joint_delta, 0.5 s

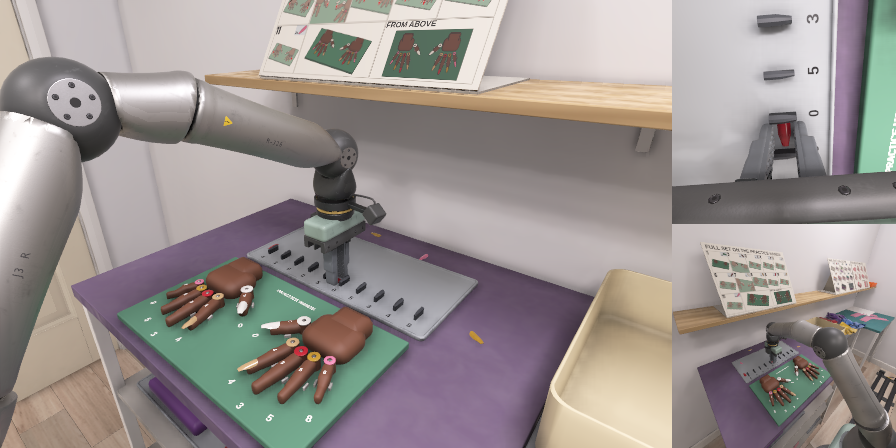R joints -23 33 -30 85 17 67 79, 605 25 17, 0 0 -100, -100 -2 0, 18. Torso joints 299. Base. Camera 125 -398 414, 68 60 -42, 65 -76 -2

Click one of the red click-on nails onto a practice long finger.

R499493497489496517508490
